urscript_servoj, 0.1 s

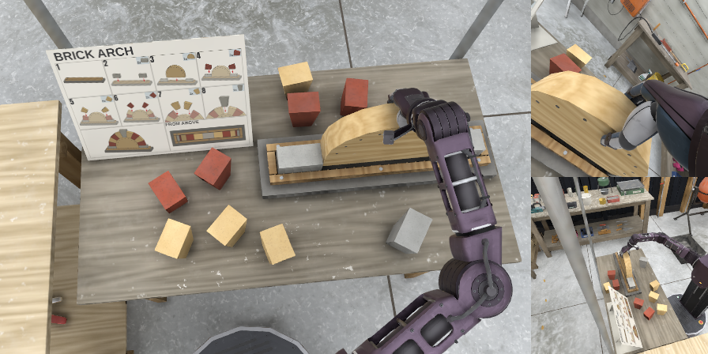R joints 118 77 -104 75 85 -69 10, 504 -518 1002, -1 -3 -100, 97 -22 -1, 49, tips 13 9 105, 18 70 105, 3 70 106, -11 70 102, -23 70 92. Torso joints 567. Base. Camera 201 -125 1873, 30 -11 -95, -34 -94 0
servoj([2.0656, 1.3497, -1.8207, 1.3017, 1.4756, -1.1967, 0.1665])
rq_move(101)
set_thumb([0.013, 0.009, 0.105])
set_index([0.018, 0.070, 0.105])
set_middle([0.003, 0.070, 0.106])
set_ring([-0.011, 0.070, 0.102])
set_little([-0.023, 0.070, 0.092])
set_torso([0.567])
set_base([0.000, 0.000, 0.0000])

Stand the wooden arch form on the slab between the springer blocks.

servoj([2.0344, 1.3671, -1.8219, 1.3127, 1.4835, -1.1604, 0.1679])
rq_move(148)
set_thumb([0.013, 0.053, 0.089])
set_index([0.017, 0.044, 0.099])
set_middle([0.004, 0.055, 0.102])
set_ring([-0.010, 0.064, 0.101])
set_little([-0.022, 0.068, 0.092])
set_base([0.000, 0.000, -0.0001])
